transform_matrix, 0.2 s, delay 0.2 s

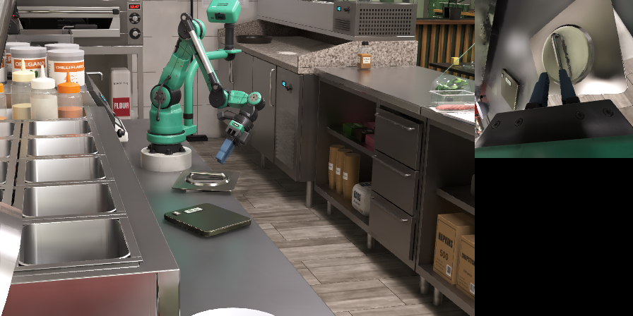R 230 -73 72, -23 -60 -77, -26 80 -54, 16. Camera 1212 -1670 543, -49 84 -24, 86 51 2
matrix: -0.937 -0.265 -0.230 0.230 -0.078 0.797 -0.599 -0.073 0.341 -0.543 -0.767 0.072; gripper: 0.016

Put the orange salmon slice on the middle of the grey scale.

matrix: -0.998 -0.038 -0.040 0.230 -0.012 0.853 -0.522 -0.095 0.054 -0.521 -0.852 0.092
